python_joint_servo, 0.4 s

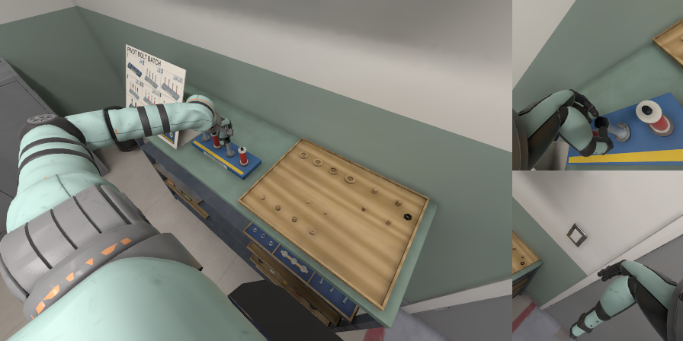R joints 104 99 -51 105 140 -117 75, 405 -351 507, 0 0 -100, 100 0 0, 81, tips 13 -10 103, 18 89 104, 3 90 105. L joints 2 84 -12 108 65 -64 78, 428 499 91, -1 -1 -100, -89 -45 1, 13, tips 15 -21 90, 15 -57 92, 5 -36 62. Torso joints 280. Base. Head 40 47. Camera 97 52 582, 46 44 -77, 64 -76 -6
right.servo_j([1.808, 1.729, -0.895, 1.841, 2.436, -2.040, 1.302])
right.gripper.move(0.081)
right.move_thumb(0.013, -0.010, 0.103)
right.move_index(0.018, 0.089, 0.104)
right.move_middle(0.003, 0.090, 0.105)
left.servo_j([0.030, 1.468, -0.212, 1.888, 1.135, -1.121, 1.362])
left.gripper.move(0.013)
left.move_thumb(0.015, -0.021, 0.090)
left.move_index(0.015, -0.057, 0.092)
left.move_middle(0.005, -0.036, 0.062)
torso.move(0.280)
base.move(0.000, 0.000, 0.000)
head.move(0.702, 0.819)

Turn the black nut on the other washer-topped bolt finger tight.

left.servo_j([0.039, 1.463, -0.216, 1.894, 1.123, -1.149, 1.392])
left.gripper.move(0.008)
left.move_thumb(0.015, -0.026, 0.090)
left.move_index(0.015, -0.052, 0.092)
